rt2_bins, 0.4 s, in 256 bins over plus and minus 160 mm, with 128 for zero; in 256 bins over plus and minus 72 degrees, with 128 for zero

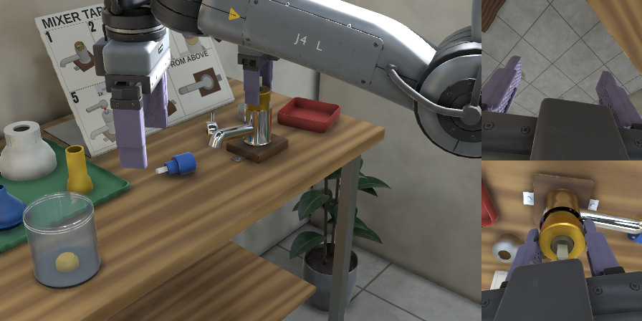R 341 -410 979, -1 0 -100, 31 95 0, 52. L 426 114 1134, 0 0 -100, 0 -100 0, 94. Base. Camera 238 740 1453, 11 -87 -48, -99 -12 0

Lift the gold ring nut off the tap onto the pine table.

0 126 128 133 128 128 123 139 128 128 128 128 128 128 0 128 128 128
